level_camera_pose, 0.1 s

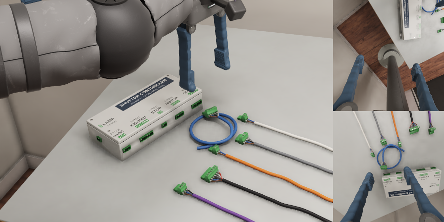R 26 532 867, 0 100 1, -72 1 -69, 80. L -285 348 904, 0 100 0, 43 0 -90, 124. Camera 657, -5 58 81, 100 9 0
R506633467500600501428501431080 L429587476500600500543500410124

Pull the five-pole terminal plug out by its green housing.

R506633467500600500428500431080
